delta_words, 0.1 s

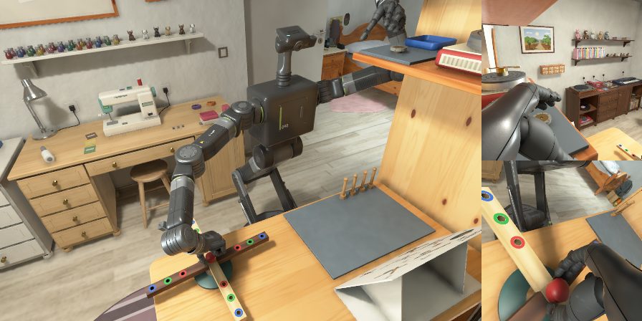R -149 765 584, 1 100 0, 62 -1 78, 38, tips 15 20 124, 24 73 125, 6 73 125, -10 41 66, -21 39 60. L 417 168 951, -58 65 -48, -24 43 87, 96, tips 15 12 123, 21 -106 124, 4 -106 125, -13 -107 122, -28 -104 102. Base. Camera 848, -4 55 83, 100 7 0

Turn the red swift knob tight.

R left 1 tipaway 0 close 5t500503500i500497500m500496500r500500500l501500499 L right 0 tipaway 0 B500500500
